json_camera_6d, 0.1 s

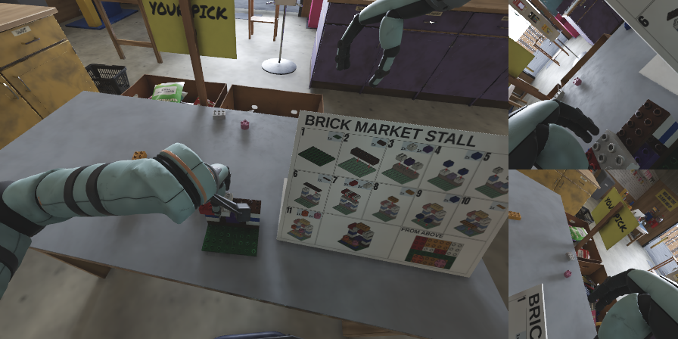R 166 -157 329, -1 64 77, -49 -67 56, 52, tips 13 7 104, 18 71 105, 3 71 105. L -68 59 433, -2 65 76, -12 75 -65, 50, tips 12 -6 105, 17 -68 105, 3 -69 105. Base. Camera 1270, 2 -64 -77
{"right": {"position": [0.166, -0.157, 0.329], "rotation": [-0.874, 0.365, -0.322, -0.486, -0.673, 0.557], "gripper": 0.052, "thumb": [0.013, 0.007, 0.104], "index": [0.018, 0.071, 0.105], "middle": [0.003, 0.071, 0.105]}, "left": {"position": [-0.068, 0.059, 0.433], "rotation": [0.993, 0.100, -0.064, -0.118, 0.752, -0.648], "gripper": 0.050, "thumb": [0.012, -0.006, 0.105], "index": [0.017, -0.068, 0.105], "middle": [0.003, -0.069, 0.105]}, "base": [0.000, 0.000, 0.000]}

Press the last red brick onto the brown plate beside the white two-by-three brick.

{"right": {"position": [0.166, -0.157, 0.329], "rotation": [-0.874, 0.365, -0.322, -0.486, -0.673, 0.557], "gripper": 0.052, "thumb": [0.013, 0.008, 0.104], "index": [0.018, 0.071, 0.105], "middle": [0.003, 0.071, 0.105]}, "left": {"position": [-0.090, 0.040, 0.421], "rotation": [0.967, 0.205, -0.152, -0.255, 0.730, -0.634], "gripper": 0.067, "thumb": [0.012, 0.001, 0.105], "index": [0.017, -0.079, 0.105], "middle": [0.003, -0.080, 0.105]}, "base": [0.000, 0.000, 0.000]}
